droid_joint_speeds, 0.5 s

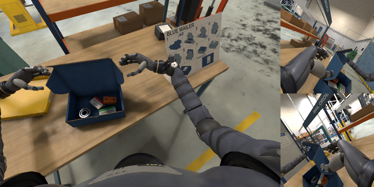R joints 27 12 -21 82 107 -60 -11, 529 27 1017, -39 90 -18, 83 43 36, 54, tips 15 13 124, 21 82 126, 4 81 125, -12 82 121, -27 84 109. L joints 18 42 11 61 129 -93 -21, 489 383 1017, -19 -97 -18, -90 24 -36, 54, tips 15 -12 124, 21 -81 126, 4 -82 125, -12 -82 122, -28 -84 109. Torso joints 730. Base. Head -5 57. Camera 120 -6 1428, 54 -5 -84, -9 -100 0

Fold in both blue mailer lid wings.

[0.21, -0.08, -0.24, -0.23, 0.10, 0.01, 0.05, 0.44, 0.000, 0.000, 0.000, 0.000, 0.000, 0.000, 0.000, 0.000, 0.000, 0.000, 0.000, 0.000, 0.000, 0.000, 0.000, 0.10, -0.08, -0.16, 0.06, -0.04, 0.03, 0.16, 0.44, 0.000, 0.000, 0.000, 0.000, 0.000, 0.000, 0.000, 0.000, 0.000, 0.000, 0.000, 0.000, 0.000, 0.000, 0.000, -0.002, 0.000, 0.000, 0.000, 0.00, 0.00]
